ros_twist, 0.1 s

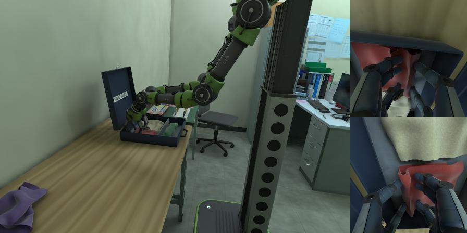R 636 -30 853, 0 11 -99, -100 0 0, 24, tips 0 -21 145, 12 20 147, -12 20 147. L 636 53 854, 1 -10 -100, 100 2 0, 25, tips 0 22 146, 12 -20 147, -12 -20 146. Base. Camera 224 1187 1356, 15 -94 -31, -98 -17 5

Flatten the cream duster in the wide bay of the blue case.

right_twist: {linear: {x: -0.004, y: -0.007, z: 0.021}, angular: {x: 0.00, y: 0.00, z: 0.00}}
right_gripper: {position: 0.024}
right_thumb: {thumb_x: 0.000, thumb_y: 0.000, thumb_z: 0.000}
right_index: {index_x: 0.000, index_y: 0.000, index_z: 0.000}
right_middle: {middle_x: 0.000, middle_y: 0.000, middle_z: 0.000}
left_twist: {linear: {x: 0.000, y: 0.000, z: 0.010}, angular: {x: 0.00, y: 0.00, z: 0.00}}
left_gripper: {position: 0.025}
left_thumb: {thumb_x: 0.000, thumb_y: 0.000, thumb_z: 0.000}
left_index: {index_x: 0.000, index_y: 0.000, index_z: 0.000}
left_middle: {middle_x: 0.000, middle_y: 0.000, middle_z: 0.000}
cmd_vel: {linear: {x: 0.000, y: 0.000}, angular: {z: 0.00}}
